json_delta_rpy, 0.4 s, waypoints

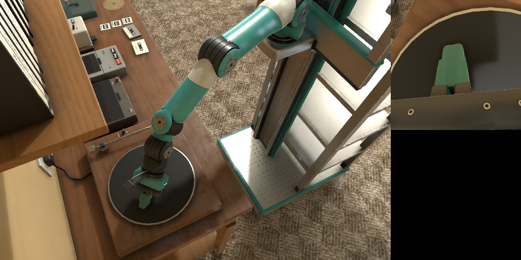R 896 207 894, 50 44 -75, 66 -75 0, 0. Camera 883 533 1752, -24 -49 -84, -90 43 0

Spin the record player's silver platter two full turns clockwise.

{"arm": {"position": {"x": 11.9, "y": -95.7, "z": -2.0}, "rotation": {"roll": 0.0, "pitch": -0.1, "yaw": -0.2}}}
